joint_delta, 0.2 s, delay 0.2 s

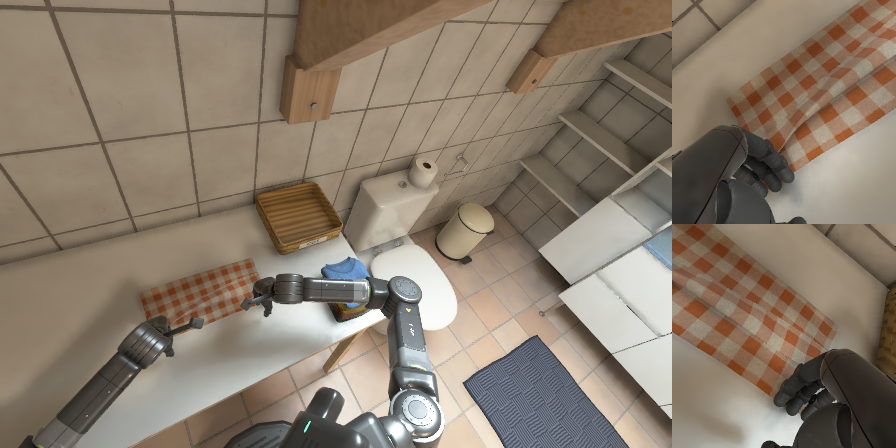R joints 71 40 -75 111 51 -82 69, 474 -121 36, -21 6 -98, 98 1 -21, 32, tips 15 23 124, 21 71 126, 4 70 125, -13 71 122, -28 73 109. L joints 60 40 -61 112 47 -88 61, 473 140 36, -21 -7 -98, -98 1 21, 32, tips 15 -23 124, 21 -70 125, 4 -70 125, -13 -70 122, -28 -73 109. Torso joints 248. Base. Camera 109 90 994, 45 -46 -76, -48 -85 23

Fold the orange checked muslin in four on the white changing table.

R507496505489509497491501t500500500i500500500m500500500r500500500l500500500 L509491502491504493498501t500500500i500500500m500501500r500500500l500500500 B500500500
